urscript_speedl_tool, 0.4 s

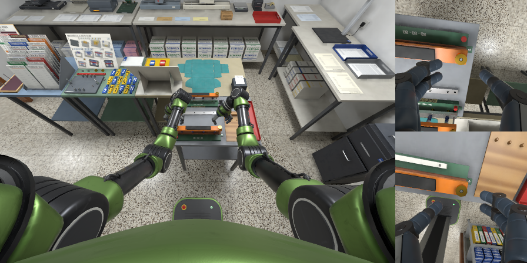R 156 778 522, 1 100 0, 97 -1 25, 60, tips 0 -39 145, 12 38 146, -12 38 146. L -147 780 525, 1 100 0, -100 1 -1, 59, tips 0 39 145, 12 -38 146, -12 -38 146. Base. Camera 961, 0 87 50, 100 0 0

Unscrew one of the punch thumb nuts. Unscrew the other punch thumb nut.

speedl(in_tool([-0.004, -0.002, 0.038, 0.00, 0.00, 0.00]), a=5) # right
rq_move(150) # right
set_thumb([0.000, 0.012, 0.000]) # right
set_index([0.000, -0.013, 0.000]) # right
set_middle([0.000, -0.013, 0.000]) # right
speedl(in_tool([0.002, 0.001, 0.037, 0.00, 0.00, 0.00]), a=5) # left
rq_move(151) # left
set_thumb([0.000, -0.013, 0.000]) # left
set_index([0.000, 0.013, 0.000]) # left
set_middle([0.000, 0.013, 0.000]) # left
set_base([0.000, 0.000, 0.000])
